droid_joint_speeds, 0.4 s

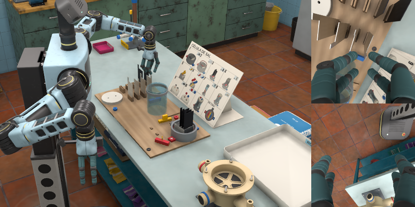R joints 109 147 -80 136 -86 116 79, 131 -489 319, 0 0 -100, 0 100 0, 112, tips 19 -66 131, 19 66 131, -19 66 131, -19 -66 131. L joints 85 84 -97 98 -92 78 59, 422 458 181, 0 -1 -100, 71 70 0, 18, tips 19 17 131, 19 -18 131, -19 -17 131, -19 17 131. Torso joints 824. Base. Camera 248 -1570 1248, 8 84 -53, 100 -10 0

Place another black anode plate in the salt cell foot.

[0.00, 0.00, 0.00, 0.00, 0.00, 0.00, 0.00, 0.00, 0.000, 0.000, 0.000, 0.000, 0.000, 0.000, 0.000, 0.000, 0.000, 0.000, 0.000, 0.000, -0.10, 0.21, 0.03, -0.31, 0.09, -0.08, -1.10, 0.83, 0.000, 0.000, 0.000, 0.000, 0.000, 0.000, 0.000, 0.000, 0.000, 0.000, 0.000, 0.000, 0.000, 0.000, 0.000, 0.000]
